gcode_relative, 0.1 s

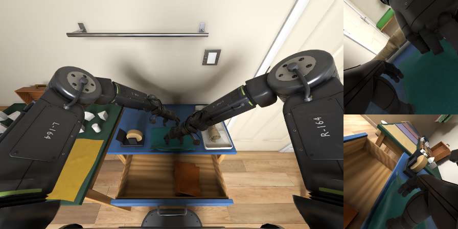R 440 -13 855, 0 2 -100, 11 99 2, 55, tips 13 5 105, 20 73 106, 5 73 105, -8 34 55, -18 33 50. L 560 4 853, 6 -2 -100, -11 99 -2, 55, tips 12 -6 105, 20 -73 105, 5 -73 105, -8 -34 56, -18 -33 50. Base. Head 0 46. Camera 135 0 1384, 69 0 -72, 0 -100 0

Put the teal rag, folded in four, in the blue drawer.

T1 G91 G1 X-0.4 Y1.8 Z-2.0 A0.0 B-0.1 C1.5 S55.3
T2 G91 G1 X0.6 Y-0.8 Z-1.9 A0.0 B-0.6 C-0.8 S54.9
